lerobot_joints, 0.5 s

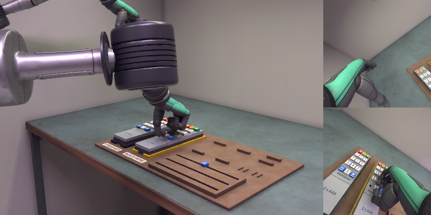R joints 109 44 -109 98 60 -53 73, 618 -131 38, 0 12 -99, 100 -4 0, 4, tips 18 32 107, 19 58 108, 7 45 65, -10 41 58, -21 41 52. L joints 116 24 -80 61 71 -80 37, 701 126 280, 0 0 -100, -100 0 0, 96, tips 15 12 123, 21 -106 124, 4 -106 125, -13 -107 122, -28 -104 102. Torso joints 181. Base. Camera -55 -800 378, 67 69 -26, 71 -70 -1
{"right_j1.pos": 108.6, "right_j2.pos": 43.7, "right_j3.pos": -108.6, "right_j4.pos": 98.1, "right_j5.pos": 59.6, "right_j6.pos": -52.7, "right_j7.pos": 73.0, "right_grip.pos": 4, "right_thumb_x.pos": 17.8, "right_thumb_y.pos": 32.2, "right_thumb_z.pos": 106.7, "right_index_x.pos": 18.8, "right_index_y.pos": 58.0, "right_index_z.pos": 108.3, "right_middle_x.pos": 6.8, "right_middle_y.pos": 45.0, "right_middle_z.pos": 64.7, "right_ring_x.pos": -9.7, "right_ring_y.pos": 41.2, "right_ring_z.pos": 57.8, "right_little_x.pos": -21.3, "right_little_y.pos": 41.0, "right_little_z.pos": 52.4, "left_j1.pos": 115.6, "left_j2.pos": 23.8, "left_j3.pos": -80.2, "left_j4.pos": 61.1, "left_j5.pos": 71.3, "left_j6.pos": -80.0, "left_j7.pos": 37.1, "left_grip.pos": 100, "left_thumb_x.pos": 15.1, "left_thumb_y.pos": 12.0, "left_thumb_z.pos": 123.1, "left_index_x.pos": 21.1, "left_index_y.pos": -105.7, "left_index_z.pos": 124.2, "left_middle_x.pos": 4.0, "left_middle_y.pos": -106.3, "left_middle_z.pos": 125.3, "left_ring_x.pos": -12.5, "left_ring_y.pos": -106.9, "left_ring_z.pos": 121.6, "left_little_x.pos": -28.1, "left_little_y.pos": -104.5, "left_little_z.pos": 102.2, "t1.pos": 180.9, "forward.pos": 0.0, "left.pos": 0.0, "turn_left.pos": 0.0}

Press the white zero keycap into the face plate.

{"right_j1.pos": 110.7, "right_j2.pos": 42.2, "right_j3.pos": -111.3, "right_j4.pos": 101.1, "right_j5.pos": 56.8, "right_j6.pos": -58.3, "right_j7.pos": 75.2, "right_grip.pos": 10, "right_thumb_x.pos": 17.7, "right_thumb_y.pos": 30.3, "right_thumb_z.pos": 106.7, "right_index_x.pos": 17.8, "right_index_y.pos": 64.0, "right_index_z.pos": 108.3, "right_middle_x.pos": 6.8, "right_middle_y.pos": 43.8, "right_middle_z.pos": 72.0, "right_ring_x.pos": -9.7, "right_ring_y.pos": 40.6, "right_ring_z.pos": 63.6, "right_little_x.pos": -20.4, "right_little_y.pos": 38.2, "right_little_z.pos": 56.9, "left_j1.pos": 115.6, "left_j2.pos": 23.7, "left_j3.pos": -80.2, "left_j4.pos": 60.8, "left_j5.pos": 71.3, "left_j6.pos": -79.9, "left_j7.pos": 37.0, "left_grip.pos": 100, "left_thumb_x.pos": 15.1, "left_thumb_y.pos": 12.0, "left_thumb_z.pos": 123.1, "left_index_x.pos": 21.1, "left_index_y.pos": -105.7, "left_index_z.pos": 124.2, "left_middle_x.pos": 4.0, "left_middle_y.pos": -106.3, "left_middle_z.pos": 125.3, "left_ring_x.pos": -12.5, "left_ring_y.pos": -106.9, "left_ring_z.pos": 121.6, "left_little_x.pos": -28.1, "left_little_y.pos": -104.5, "left_little_z.pos": 102.2, "t1.pos": 181.1, "forward.pos": 0.0, "left.pos": 0.0, "turn_left.pos": 0.0}
